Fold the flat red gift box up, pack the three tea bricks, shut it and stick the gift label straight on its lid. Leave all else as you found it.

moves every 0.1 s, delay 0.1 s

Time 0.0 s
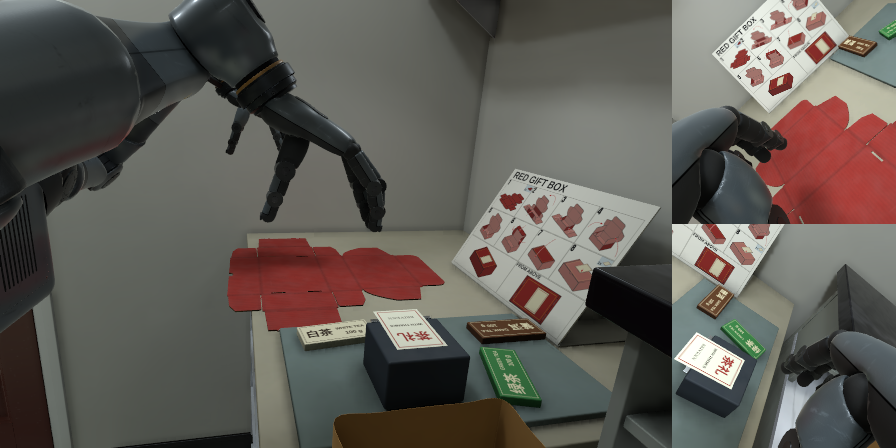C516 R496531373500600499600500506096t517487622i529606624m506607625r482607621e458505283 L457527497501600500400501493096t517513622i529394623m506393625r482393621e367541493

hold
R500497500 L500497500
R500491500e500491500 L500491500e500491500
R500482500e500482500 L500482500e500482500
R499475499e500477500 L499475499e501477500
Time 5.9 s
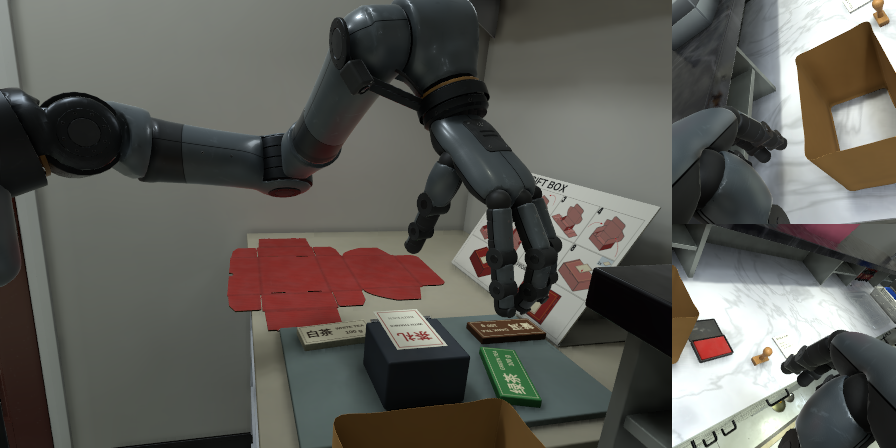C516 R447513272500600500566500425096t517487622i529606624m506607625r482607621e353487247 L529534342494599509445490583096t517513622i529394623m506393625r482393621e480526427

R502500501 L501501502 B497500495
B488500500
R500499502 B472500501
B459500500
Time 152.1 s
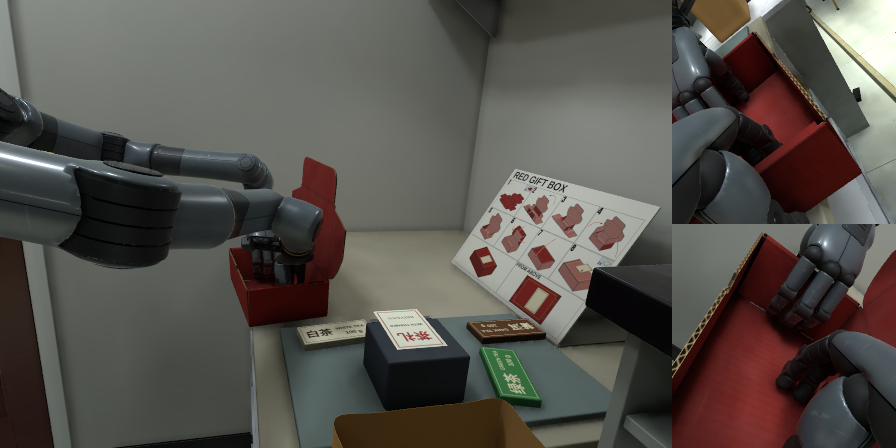C516 R479599454501600500486500599064t517506623i527587625m506586624r484587621e450528353 L459596490500600499465501594035t517474624i526423625m506422624r485425621e367536511

R501511498
R501502498 Lt499497500
R501490497 Lt499497500
R499470497501497500500 Lt500496500
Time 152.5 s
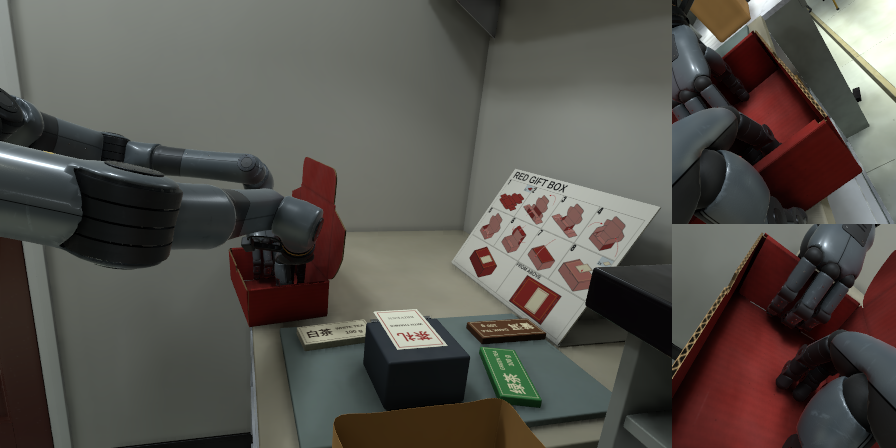C516 R479598453500600499486501599063t517507623i527586625m506587624r484587621e450528352 L459597491500600499465501594032t517471624i526423625m506422624r485425621e367536511

R495455497501496500500t500499500e506478489 Lt501496498i500504499m500501500r500502499
R494459493500503500500e506474483 Lt502485495i499510498m500504499r500503499
R495471489499512500500 Lt503476491i499515497m500507499r500505499
R497478487500517501500 Lt503475490i499515497m500507498
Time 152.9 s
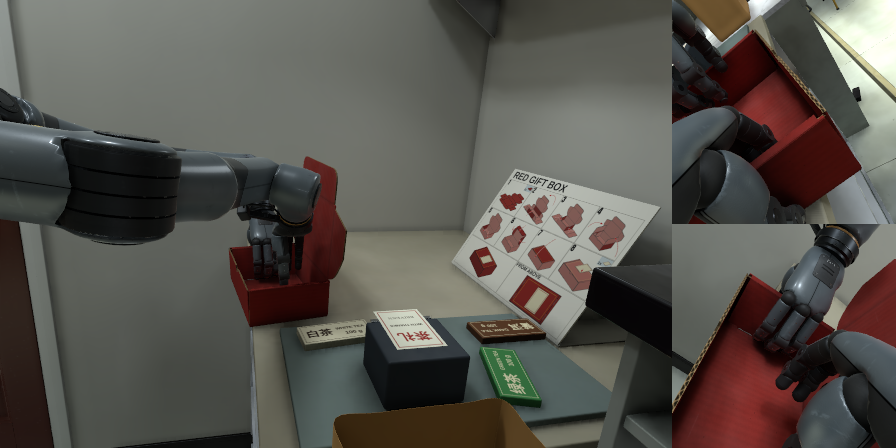C516 R478581451501600500492500600063t517507623i527586625m506586624r484587621e452518344 L459597491500600499465501594025t517467623i526426624m506425624r485426621e367536511

R498481485500518501500 Li499516497m500506499r500505499
R501485477500518500500
R505490468500517500500
R511495459500517501500 Lm500505500r500504500
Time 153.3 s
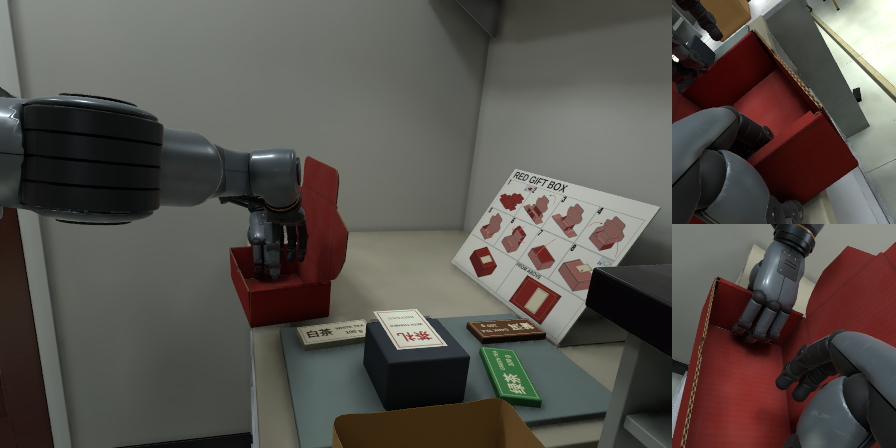C516 R478575441501600500518500598063t517507623i527586625m506586624r484587621e452512331 L460597491500600499465501594019t517464622i526429624m506428623r485429620e367536511

R515499453500517501500 Lt503479492i499514497m500504499
R517501451500518500500e490495458
R517501451500518500500e488494459 Lt503479492i499514497m500504499r500504499
R516501451499517500500e486493463
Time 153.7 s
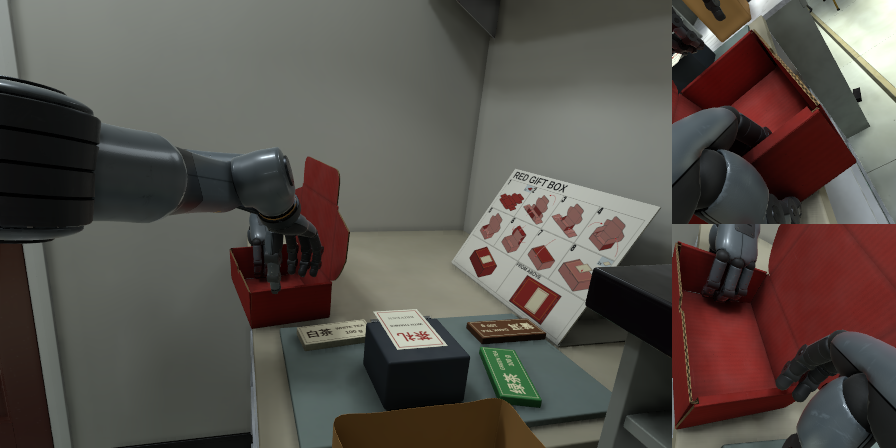C516 R483574423501600500540499591063t517507623i527586625m506586624r484587621e449510318 L460597491500600499465501594015t517461621i526430624m506429623r485430621e367536511

R515500455499516500500 Li499514496m500505499r500505499
R509501472500510501500
R504500490
R501501499499500500500 Lt503482493i499513497m500504499r500503500
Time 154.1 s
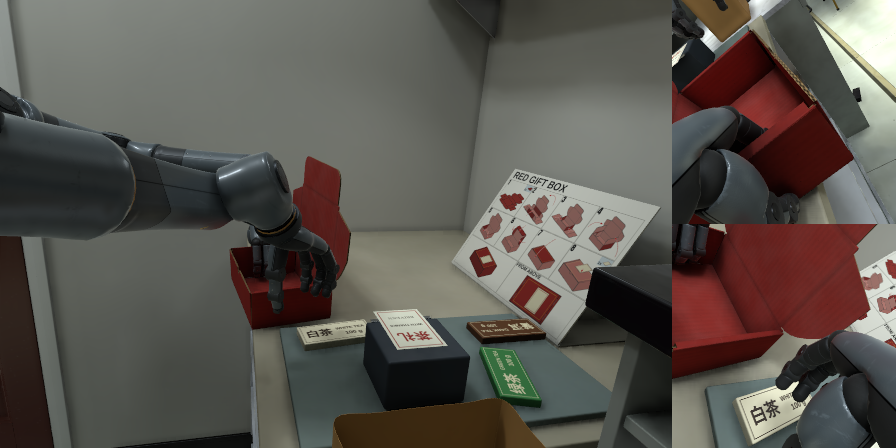C516 R487574407500600501557499582063t517507623i527586625m506586624r484587621e443508304 L460597490500600499465501594009t517458621i525433623m506432623r486433620e367536511

R500500501 Lr500503500
Li499512497r500503500
Lt503485493i499513496m500504499
Lr500503499
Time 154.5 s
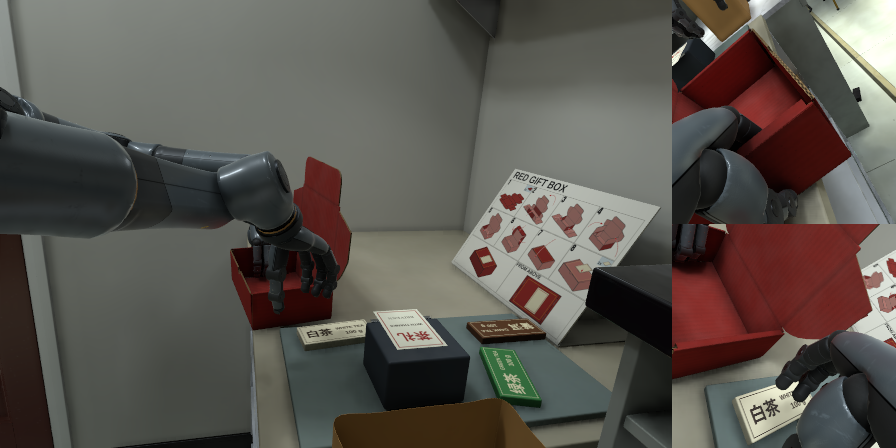C516 R487574408500600500557500582063t517507623i527586625m506586624r484587621e443508304 L460597491500600499465501594005t517455620i525435623m506434622r486434620e367536511

L499499500
L498498499i499513496r500503499
hold
hold
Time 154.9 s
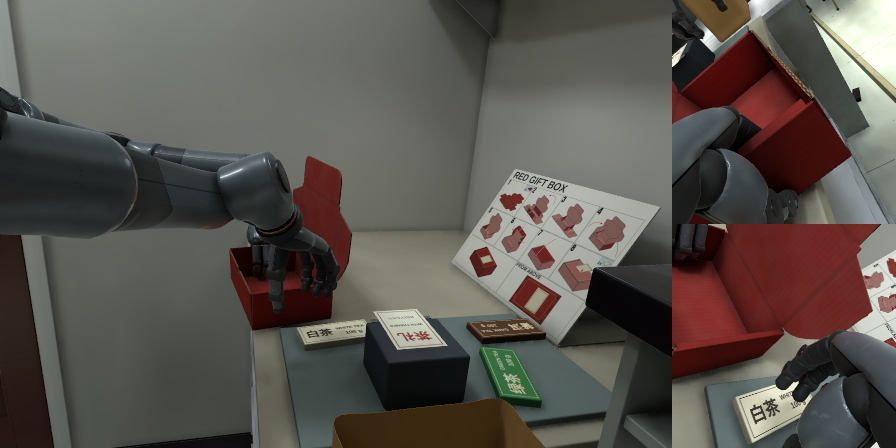C516 R487574408500600500556500583063t517507623i527586625m506586624r484587621e443508304 L459596490500600499465501594004t517455621i525435623m506434622r486435620e367536511

hold
B502500500
B510500500
B522500500
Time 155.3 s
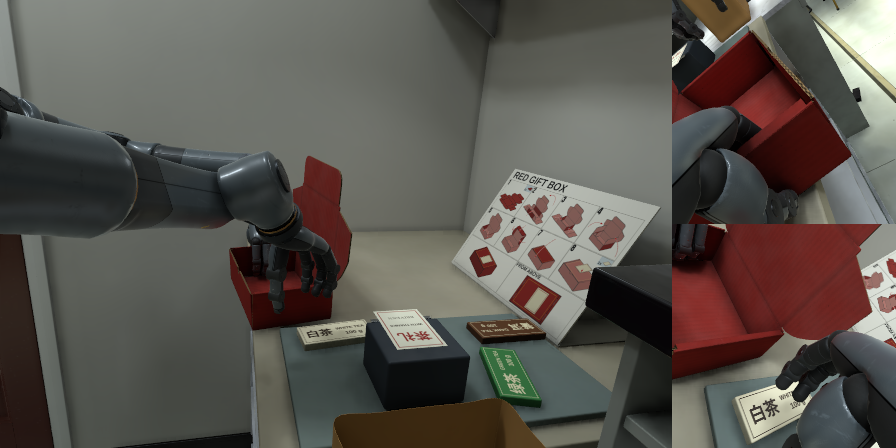C516 R488574408500600500556500583063t517507623i527586625m506586624r484587621e443508304 L459596491500600499465501594004t517456621i525435623m506434622r486435620e367536511

B534500499
L504503501500500501500 B545500499
Lt503485494m500504499 B554500499
B559500499
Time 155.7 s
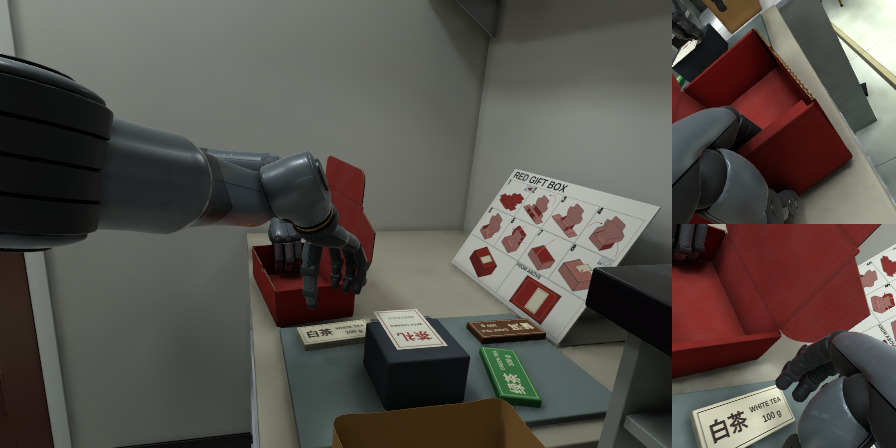C516 R503574413501600500556500583063t517507623i527586625m506586624r484587621e456508309 L474596495500600500465500594004t517456621i525435623m506434623r486435620e379536515

B560500499
B559500499
L499499500 B555500499
B548500499
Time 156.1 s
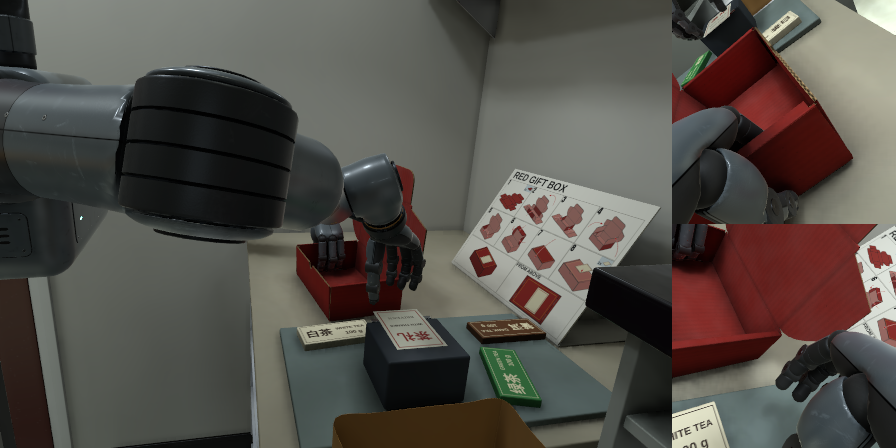C516 R528575420500600500556500583063t517507623i527586625m506586624r484587621e480508316 L499596503499600499465500594004t517456621i525436624m506435623r486435620e404536523

Li499513496m500505498r500504499 B538500500
B526500500
B513500500
hold
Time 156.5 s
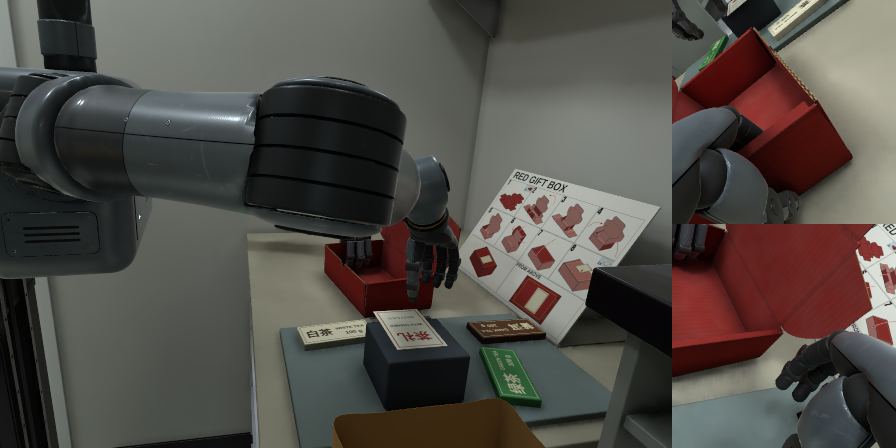C516 R542575424500600500557500582063t517507623i527586625m506586624r484587621e496508321 L514597507499600499465500594004t517456621i525436624m506435623r486435620e420536528

hold
hold
hold
hold
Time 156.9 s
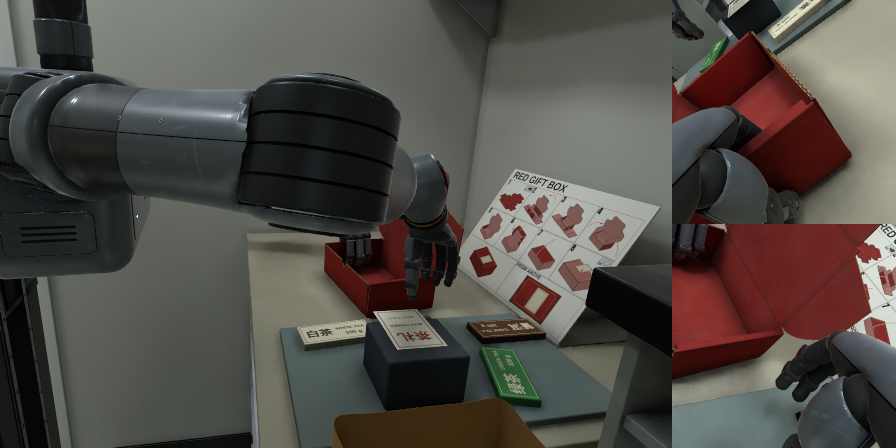C516 R541574424500600500557500582063t517507623i527586625m506586624r484587621e497508321 L513596507499600500465500594004t517456621i525436624m506435623r486436620e421536528

hold
hold
Lt502486494i499512496
Lt501494498i500505499m500502499r500501500
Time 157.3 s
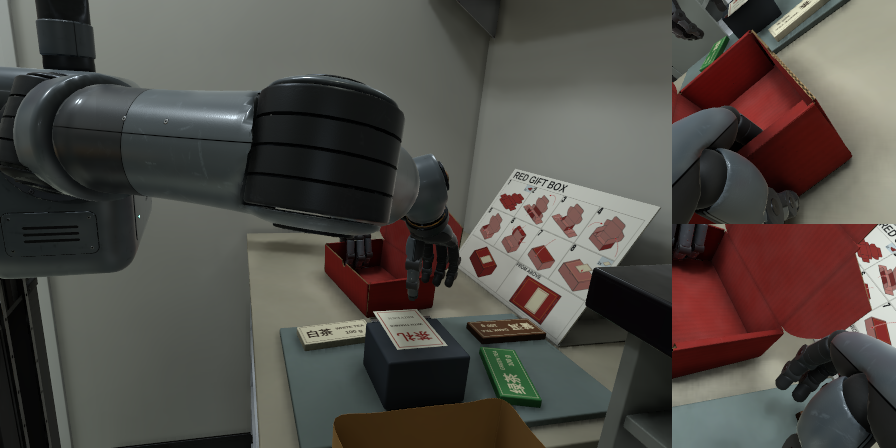C516 R541574424500600500557500582063t517507623i527586625m506586624r484587621e497508321 L513596507499600500465500594004t517456621i525436624m506435623r486436620e421536528

Lt500501500i500499500m500499500r500499500
Lt500501500
Lt500501500i500498500m500498500r500498500
Lt500502500i500498500m500498500r500497500
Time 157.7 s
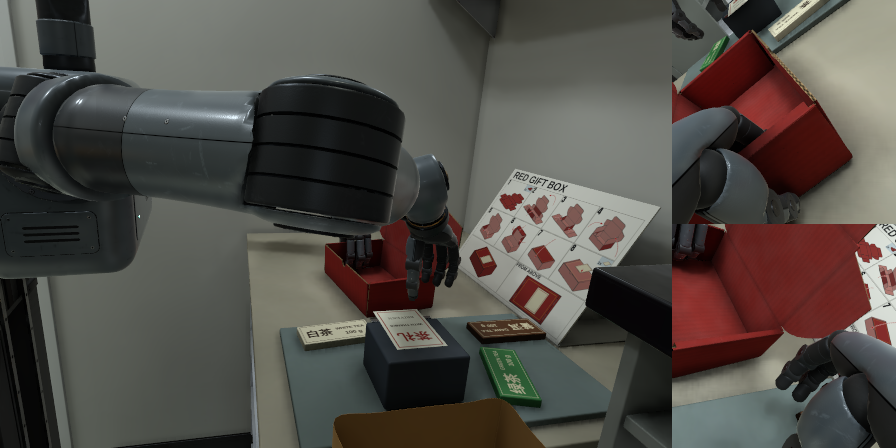C516 R541574424500600500557500582063t517507623i527586625m506586624r484587621e497508321 L513596507499600500465500594008t517459622i525434624m506434623r486435620e421536528

Lt500503500i500497500m500496500r500496500
Lt500519501i501490500m500490501r499490500
Lt500521501i501488500m500488501r499489500
Lt500518501i501492500m500491501r499493500
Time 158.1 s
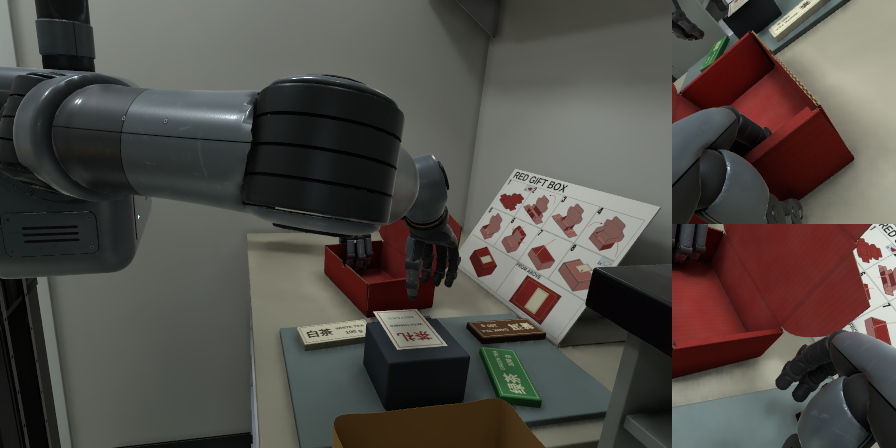C516 R541574424500600500557500582063t517507623i527586625m506586624r484587621e497508321 L513596507499600499465500594032t517473623i526425624m506425624r485425620e421536528

Lt500510501i500498501m500497501r500498500
Li500502501m500501501
Li500502500m500503500
L500499500m500502500
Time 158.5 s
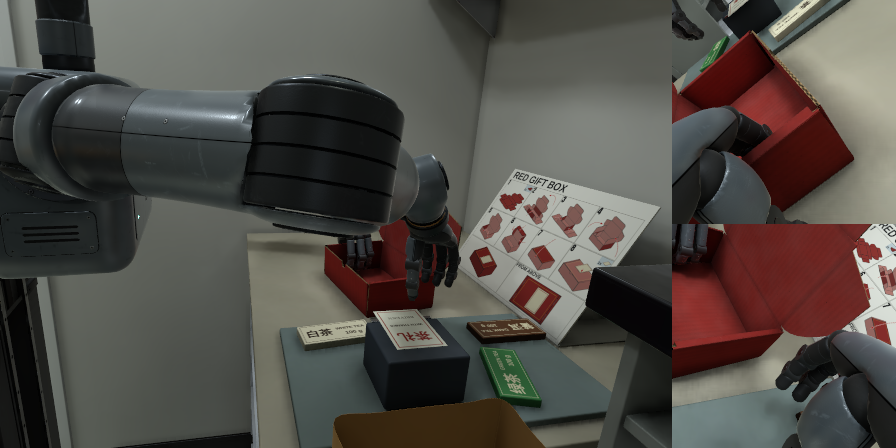C516 R541574424500600500557500582063t517507623i527586625m506586624r484587621e497508321 L513596507499600500465500594043t517483624i526424625m506423624r485423620e421536528

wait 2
L500499500
hold
L500498500
L500489499
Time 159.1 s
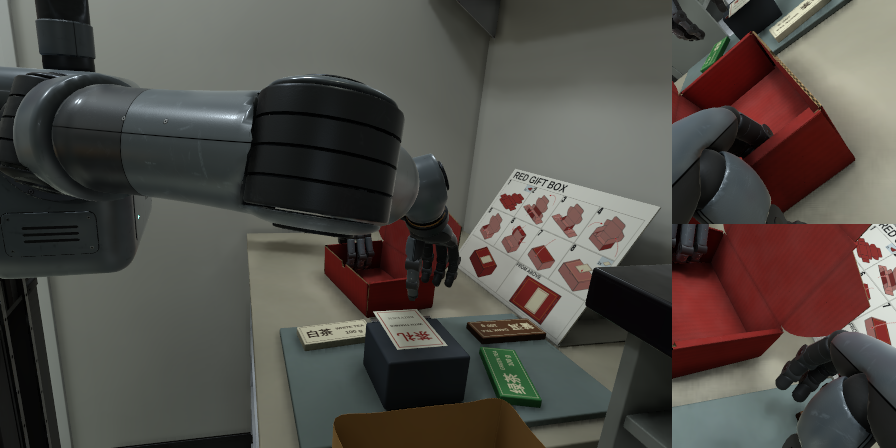C516 R541574424500600500557500582063t517507623i527586625m506586624r484587621e497508321 L513596507499600499465500594043t517483624i526424624m506423624r485423620e421536528

L500477498
L500470499
L498469500500499500500
L498469503
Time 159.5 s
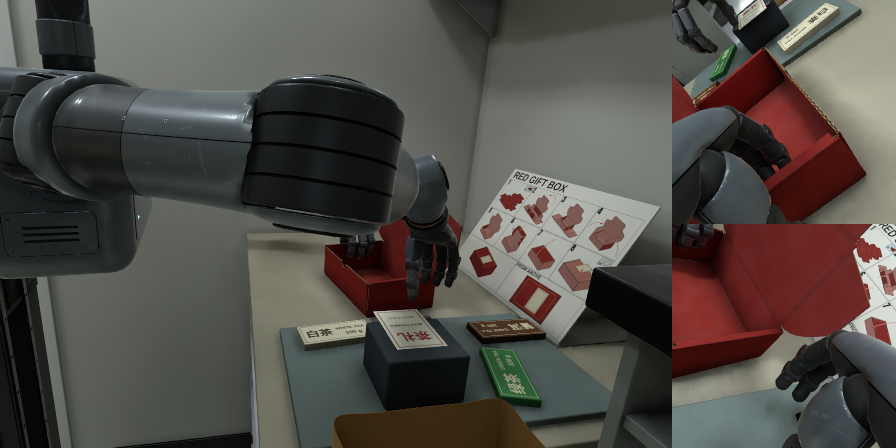C516 R541574424500600500557500582063t517507623i527586625m506586624r484587621e497508321 L513586507500600500465500594043t517483624i526424624m506423624r485423620e420533529

L496471505500498500500
L495480509
L493494513
L495501512500500500500
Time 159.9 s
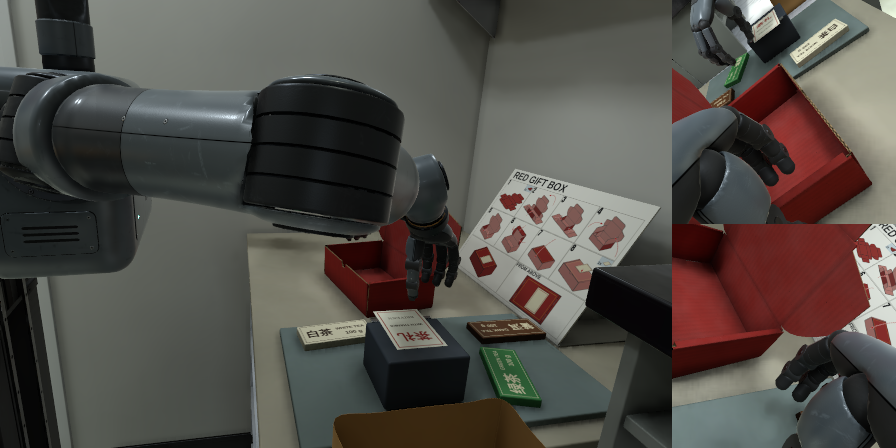C516 R541574424500600500557500582063t517507623i527586625m506586624r484587621e497508321 L511576510500600500463500593043t517483624i526424624m506423624r485423620e418528531

L498502506
hold
hold
hold
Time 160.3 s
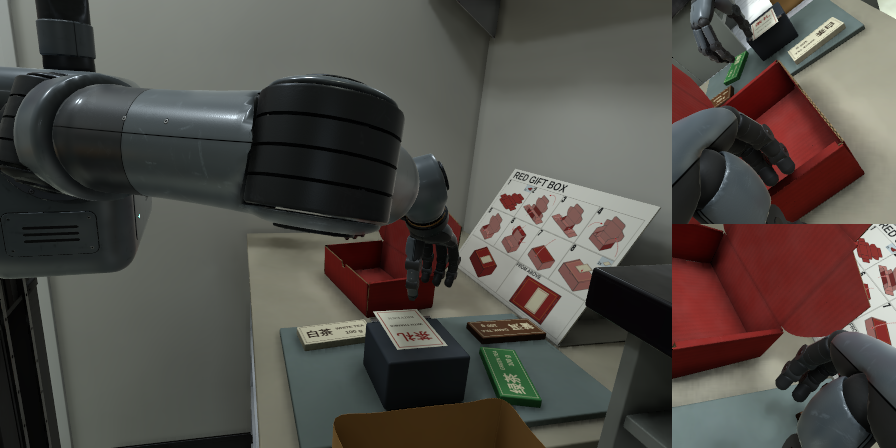C516 R541574424500600500557500582063t517507623i527586625m506586624r484587621e497508321 L511577512500600500463500593043t517483624i526424624m506423624r485423620e417528531

hold
L500502501
L500504501
L499507501
L499509500
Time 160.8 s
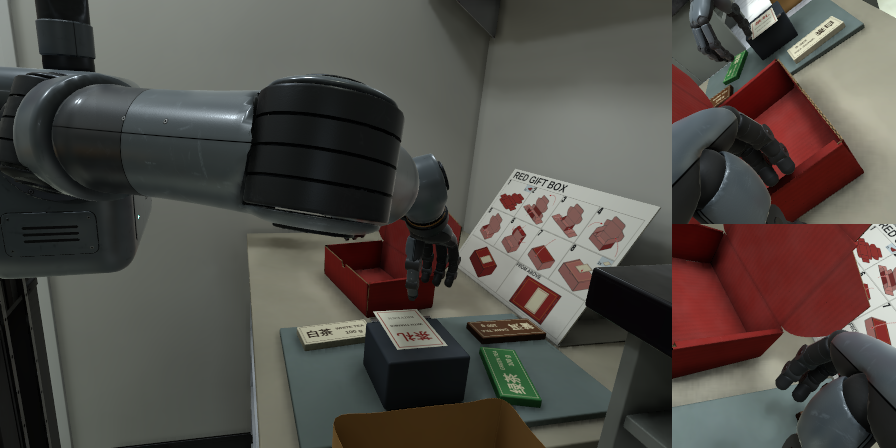C516 R541574424500600500557500582063t517507623i527586625m506586624r484587621e497508321 L511577512500600500463500593043t517483624i526424624m506423624r485423620e417528531

L500510500
L500510500
L499514501i500499501
L499517502i500498501
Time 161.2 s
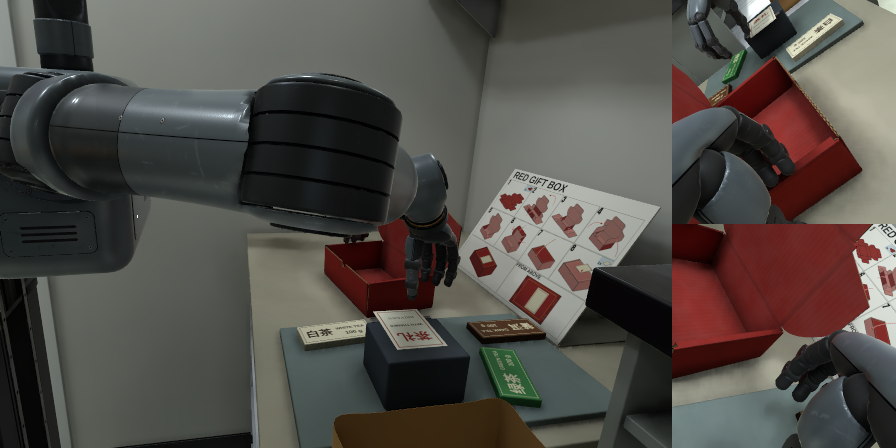C516 R541574424501600500557500582063t517507623i527586625m506586624r484587621e497508321 L511579512501600499463501593042t517483624i526425624m506424624r485423620e417529531

L499517502e499501500
Li500497502m500498501
L499517503i500496502
hold
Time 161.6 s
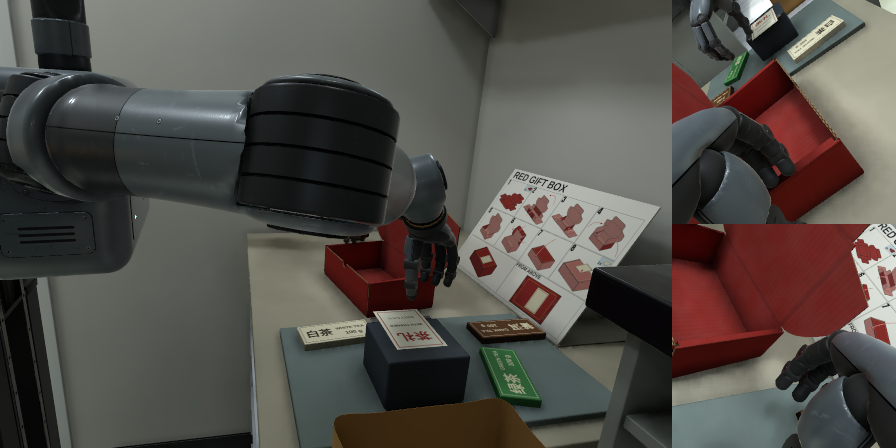C516 R541574424501600500557500582063t517507623i527586625m506586624r484587621e497508321 L511579512502600498463503593041t517483624i526426624m506425624r485423620e417529531

Li500495502m500497501
R502496502e500495500 L499512502e499498499
R503488502e500486500 L499504502e499490499
R502480502e500478500 L499494501i500495501e499482500
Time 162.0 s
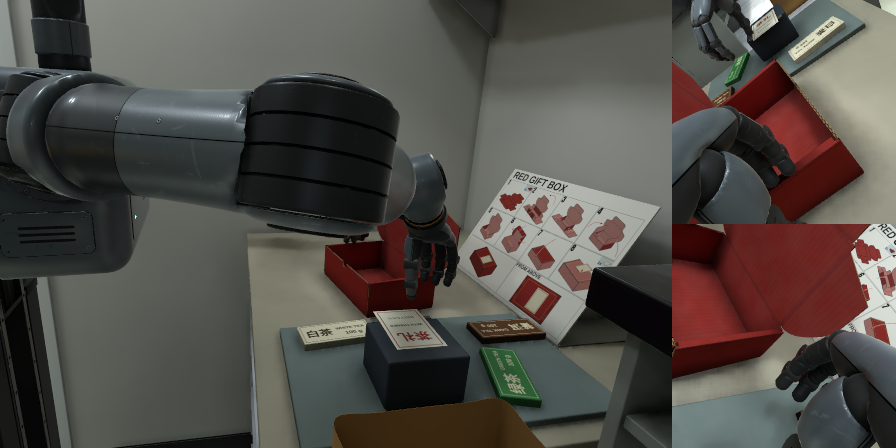C516 R541573424500600500557500582063t517507623i527586625m506586624r484587621e497508321 L511579512501600498463503593042t517483624i526425625m506424625r485423620e417528531

R501476501e500477500 L500483500e499479501
R499477499e500480500 L500477500i500499500m500501500e499480501
R499481499e500483500 L499480499i500502499e499482500
R500483500e500483500 L500483499i500503499e500482500
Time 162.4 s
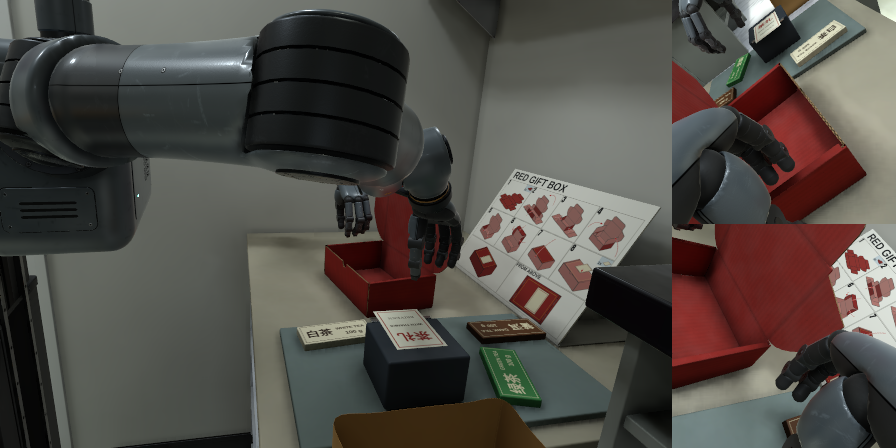C516 R541564424500600500557500582063t517507623i527586625m506586624r484587621e497499321 L511573513500600500463500593045t517483624i526420626m506422625r485423620e417521531

R501489500e500486500 L500489500m500501499e500485499
Re500493500 Le500492499
hold
R499501500 L500501500
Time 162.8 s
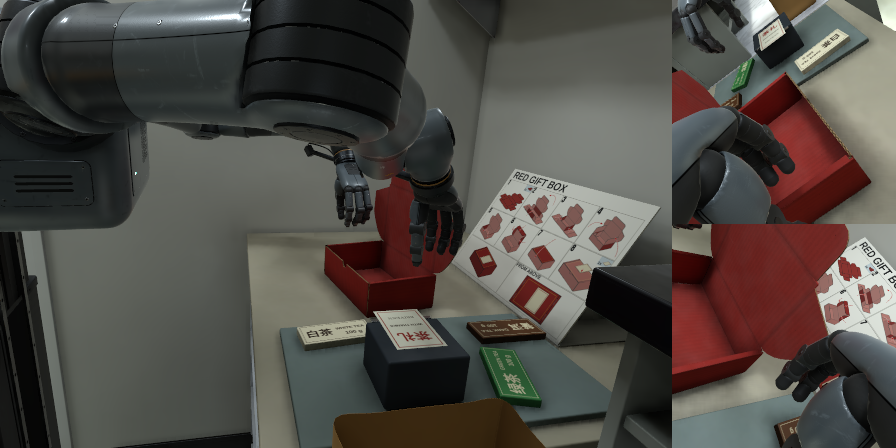C516 R542559424500600500557500582063t517507623i527586625m506586624r484587621e497493321 L511568513500600500463500593043t517483624i526423625m506424624r485423620e417515531

hold
hold
R480509495500494500500t500496500i500505500m500505500r500504500 L494495504502502494500t500505500i500496500m500495501r500495501
R461519491500487500500t500490500i501510500m500510500r499510500 L488489508504504488500t500510500i501490500m500489501r499490501
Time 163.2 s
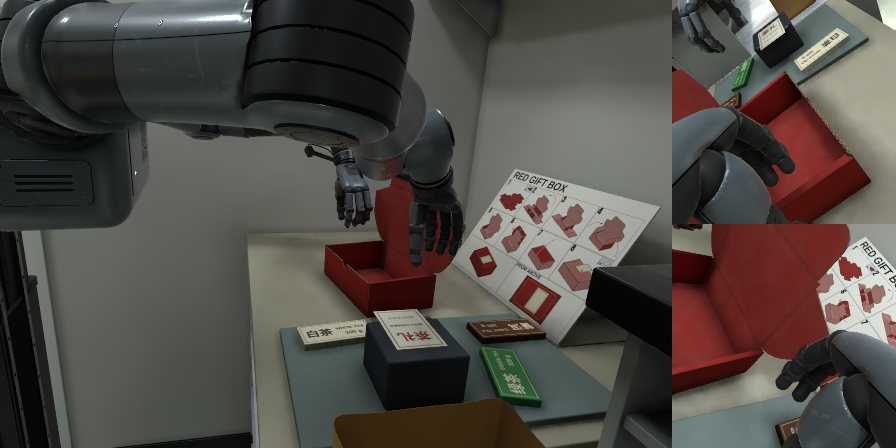C516 R541560424500600500556500583063t516507623i527586625m506586624r484587621e496494320 L511569513501600500463500593043t517483624i526423625m506424624r485423620e415514532

R451523488500484500500t500488500i501511500m500512500r499510500 L484486510505506486500t500515500i501485500m500485500r499485500
R450522488500484500500i501508500r499508500 L484487510505506486500t500518500i502484500m500483500r499484500
R452523488500484500500 L486488510505506486500t500517499i502483499m500482499r499484500
R456523490500484500500i500501500e493503489 L488489510504506487500t500515498i501486499m500484500r499487500
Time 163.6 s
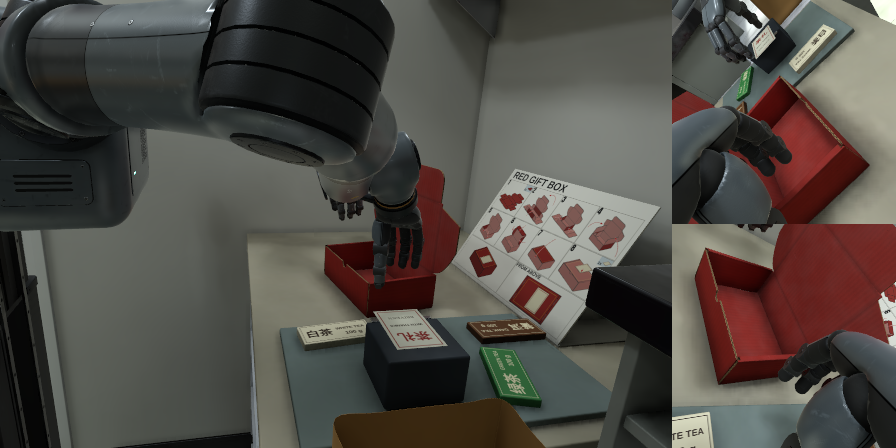C516 R523568420501600500538500592086t516495623i528598625m506598624r483597621e493496314 L506564517519598505470501595072t517497624i528409625m506409625r483408621e405510534

R467519494500484501500 L487489510504506487500
R479513497500483501500 L487489509504505487500i500496499r499494499
R487508500500482501500 L492493506503503492500
R492506502500481500500 Lt500501500r500498500
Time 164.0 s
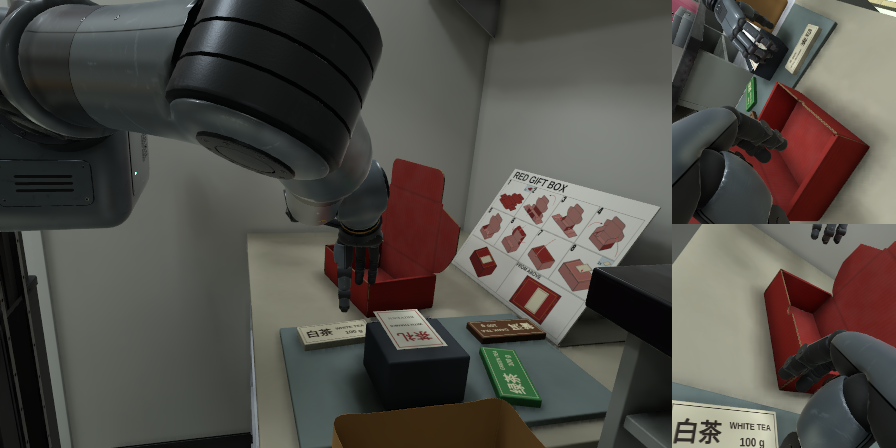C516 R508576418500600500514500599089t516494623i528599625m506599624r483599621e491496312 L501558521539591509478500598096t517512622i529395624m506393625r482395621e393503534

R495506503500481500500
R496506502499482500500
R495505502499482500500
R494504502500482500500
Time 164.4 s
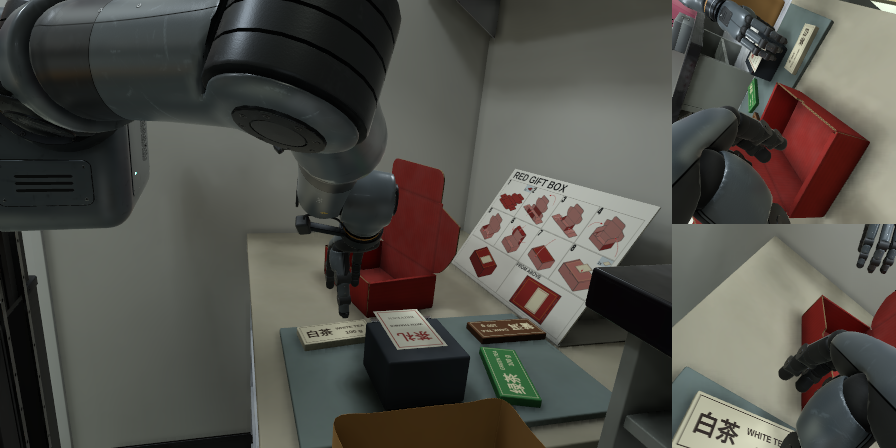C516 R505579419500600500483500599089t516494623i528599625m506599624r483599621e495493317 L501558522541591509479500598096t517513622i529394623m506393625r482393621e392503534

R496502501500489500500
R499501500500496500500
hold
R500500500
